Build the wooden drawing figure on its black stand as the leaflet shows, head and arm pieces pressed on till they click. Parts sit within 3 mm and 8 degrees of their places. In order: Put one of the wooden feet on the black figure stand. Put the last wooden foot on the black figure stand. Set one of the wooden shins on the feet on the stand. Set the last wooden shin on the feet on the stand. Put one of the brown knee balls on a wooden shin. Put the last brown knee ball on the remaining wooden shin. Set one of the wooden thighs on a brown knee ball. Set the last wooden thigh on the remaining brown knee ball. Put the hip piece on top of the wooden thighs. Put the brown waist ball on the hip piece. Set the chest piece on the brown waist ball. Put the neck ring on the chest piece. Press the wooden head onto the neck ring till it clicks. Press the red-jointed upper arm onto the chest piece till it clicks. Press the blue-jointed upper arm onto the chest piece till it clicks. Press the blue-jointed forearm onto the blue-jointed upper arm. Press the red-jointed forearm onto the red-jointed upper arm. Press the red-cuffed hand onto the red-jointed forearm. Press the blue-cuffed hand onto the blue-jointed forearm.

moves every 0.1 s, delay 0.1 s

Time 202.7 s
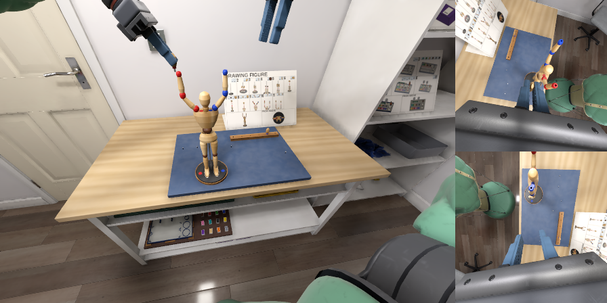C541 R521513365484598493459500591034e645492327 L463522366556583508516499401008e334513291

L508491477
L514504490500501500500
L514510498
L510508499
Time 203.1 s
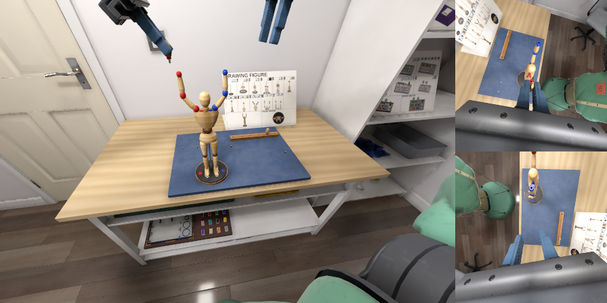C541 R521513365484598493459500591034e645492328 L465517356555583508515499401008e334510288

hold
L500500498
hold
hold
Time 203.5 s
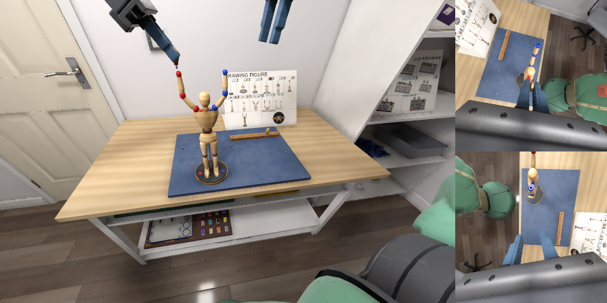C541 R521513365484598493459500591034e644492327 L468520355555583508515499401008e334511289

hold
hold
L499498498
hold
hold
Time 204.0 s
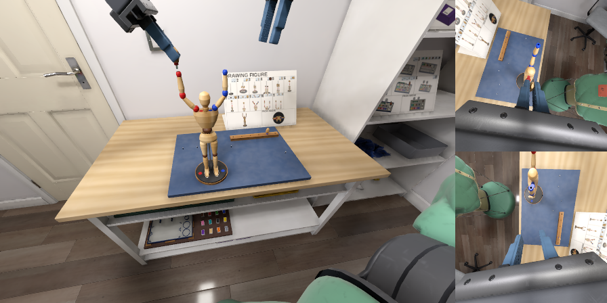C541 R521513365484598493459500591034e645492327 L468520356555583508515499401008e335511289

hold
L500499498499500500500e501500502
L501499497497500499500
L501500497
L500501498499500499500
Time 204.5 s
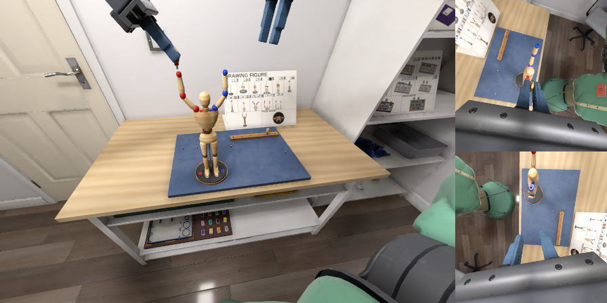C541 R521513365484598493459500591034e645492328 L468520355556583506515497401008e335510289

L500502498
L499503498
L499503498
L500504499
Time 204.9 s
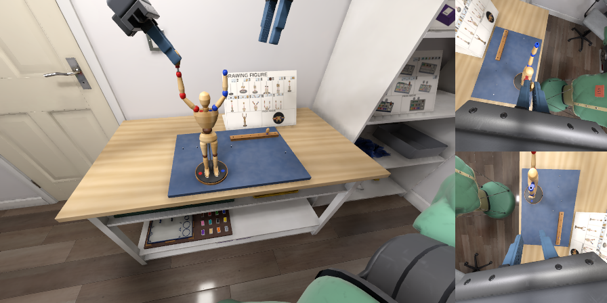C541 R521513365484598493459500591034e645492328 L469521355557582505515496401008e334511290

L500504499
hold
L500499499
hold
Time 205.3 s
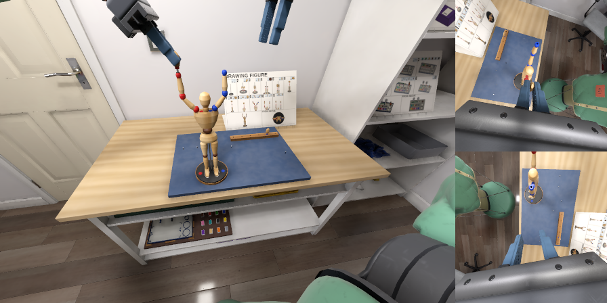C541 R521513365484598493459500591034e645492328 L468521355557582505515496401008e334512290

hold
hold
hold
hold
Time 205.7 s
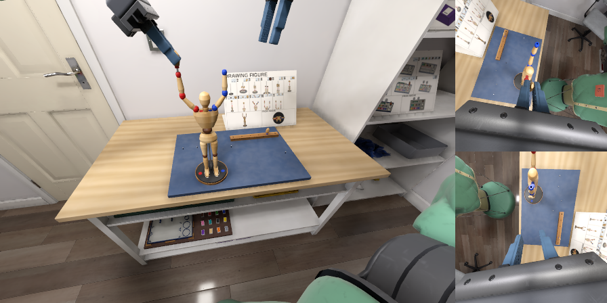C541 R521513365484598493459500591034e645492328 L468521355557582505515496401008e334512290

L501498499
L501496499
L500495499
L500495498500499500500
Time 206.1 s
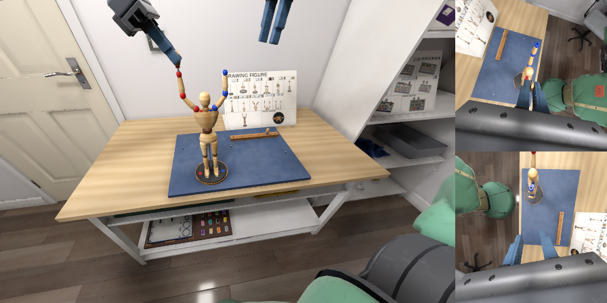C541 R521513365484598493459500591034e645492328 L469521355557582505515496401008e335511290

hold
hold
hold
hold
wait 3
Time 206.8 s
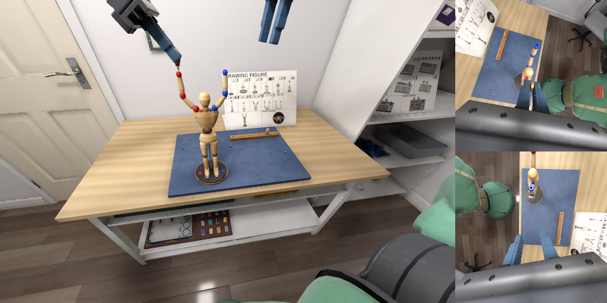C541 R521513365484598493459500591034e645492328 L469520355556582505516495401008e335511290

L499498499
L498498499
L498499499
L499501499
L499502499
L499503499
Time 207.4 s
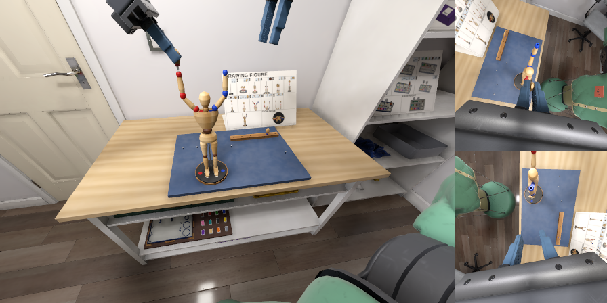C541 R521513365484598493459500591034e645492328 L469520355556582505516495401008e335511290

L499503498
L499504498
L499503498
hold
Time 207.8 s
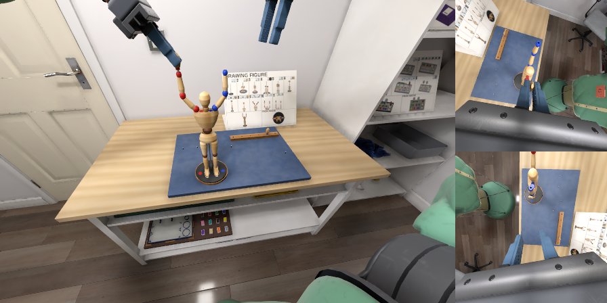C541 R521513365484598493459500591034e645492328 L469522355556582505516495401008e334512290

hold
hold
L500502499
L500505499500500499500
L499506499
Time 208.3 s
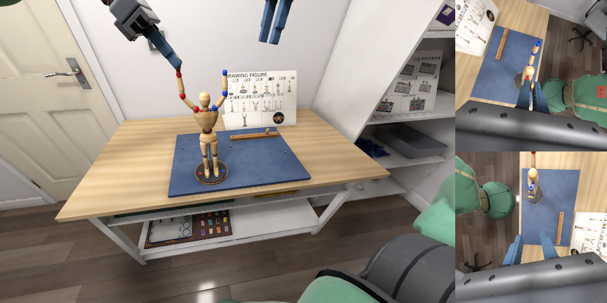C541 R521513365484598493459500591034e645492328 L469523355557582505516496401008e334513290

L500508499
hold
hold
L502503500
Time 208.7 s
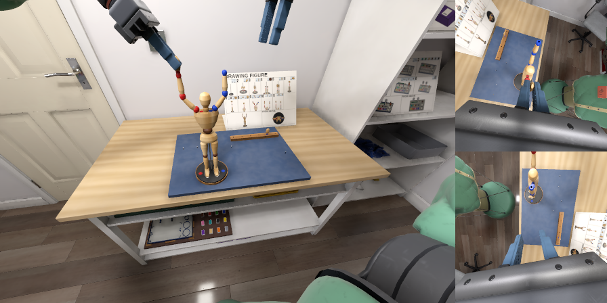C541 R521513365484598493459500591034e645492328 L468524355558582506516496401008e333514290

L502500499
hold
L501500498
hold
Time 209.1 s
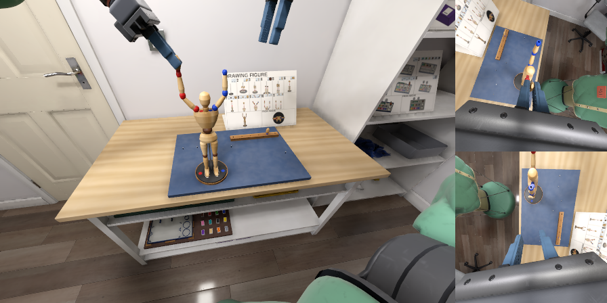C541 R521513365484598493459500591034e645492328 L469523355557582505516495401008e334513290

hold
L500499498
L500499499500500500512
hold
hold
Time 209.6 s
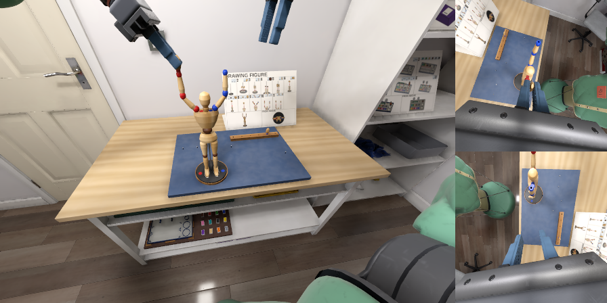C541 R521513365484598493459500591034e645492328 L469523355557582505516495401008e334513290

hold
L499498498
hold
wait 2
R501504502500501501500 L495494498
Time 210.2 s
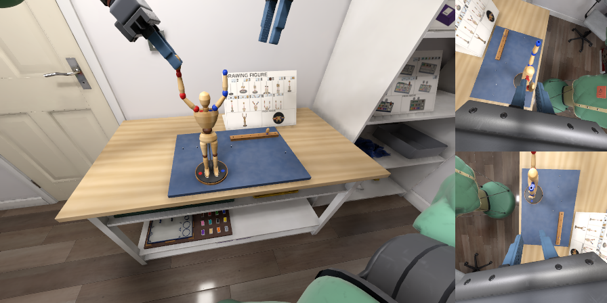C541 R521513365484598493459500591034e645492328 L469523355557582505516495401020e334513290

R504511507499501502500 L488488497500500500503
R509521514499502503500 L480480495e493498489
R513531520498503504500 L473474494500500500510e491497485
R516538525498504506500 L472474494e491500486
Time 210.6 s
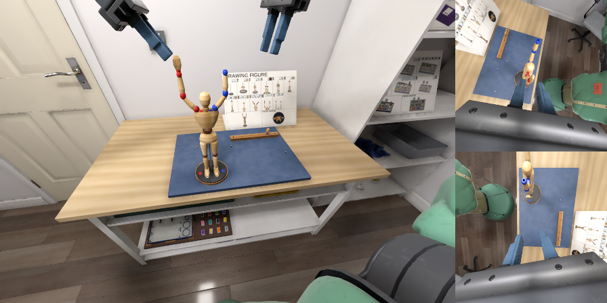C541 R524520370480598492461500592034e647497328 L463517354557582505516495401031e332512287

R518542529498504506500 L475479495500500500504e492502489
R519545531498504506500 L482486496
R518545531498504507497e514531500 L488492497
R518545531498505507500e512528499 L494496497
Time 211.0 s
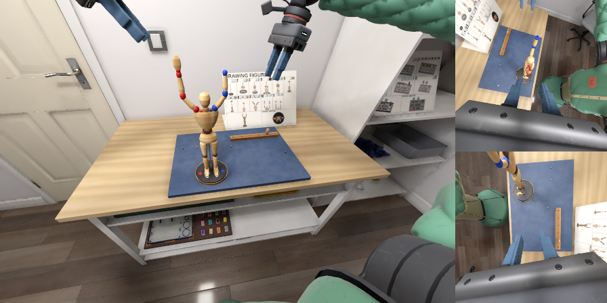C541 R532540383470595490467500594034e655511328 L453510353557582506516495401035e328512281

R519544531498505507500e510528500
R519544530499505507500e509527500
R519545531499505507500e507524500
R518544530499504506500 L499499499
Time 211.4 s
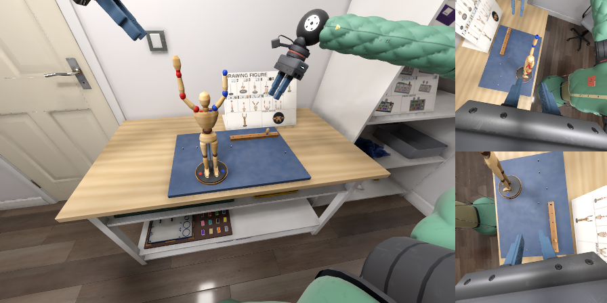C541 R541560397459591489474500597031e661524326 L452509352557582505516495401035e328512280

R518544531499504506497
R518544531499505507500
R519544531499505507500e500517505
R516542527499504506500e498511506
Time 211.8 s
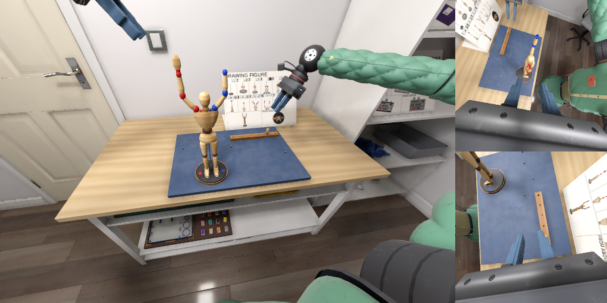C541 R549580411450586490480500598028e664534325 L452509353557582505516495401035e328512279

R511539523500504505500e495508509
R502534514500503504500
R493528504
R491519499
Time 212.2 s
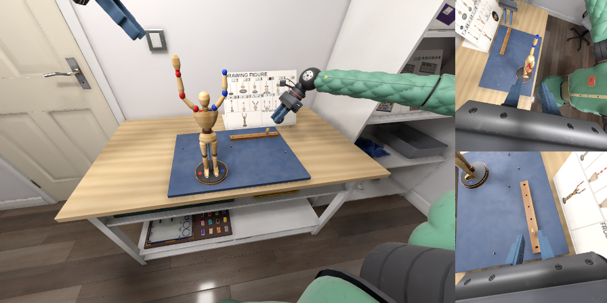C541 R552597420443582491485500599028e664538327 L452509352557582505516495401035e327512279

R494510498
R498503498
R499499499
hold
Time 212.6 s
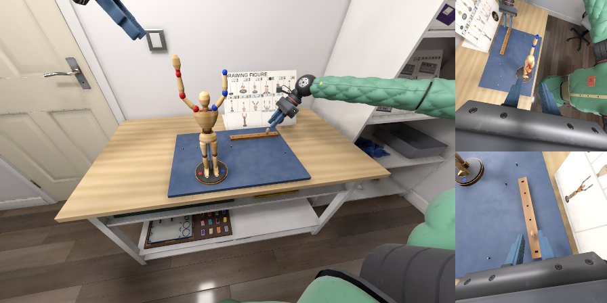C541 R550602420443582491485500599028e663540328 L452509352557582505516495401035e327512279

hold
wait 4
R498504498
R496511498
R494517498500501500500
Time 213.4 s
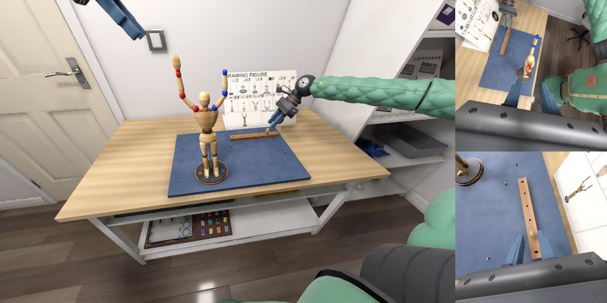C541 R550603420443582491485500599028e663540329 L452509352557582505516495401035e327512279

R493519498
R494515498
R496509498
R498503498
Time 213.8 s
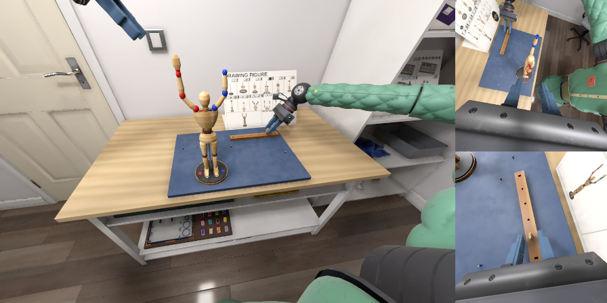C541 R547611419443582492486500599028e661541330 L452509352557582505516495401035e327512279

hold
hold
R499498499501500499473
hold
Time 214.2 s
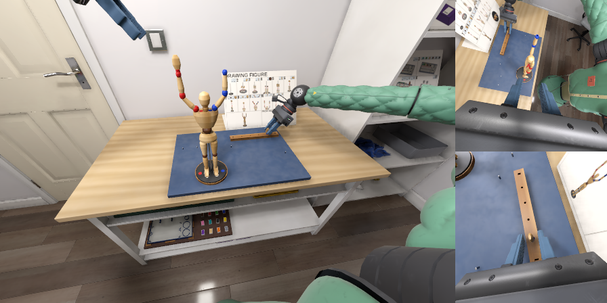C541 R547612419443582492486500599028e661542331 L452509352557582505516495401035e327512279

R500498499500500500500
hold
hold
hold
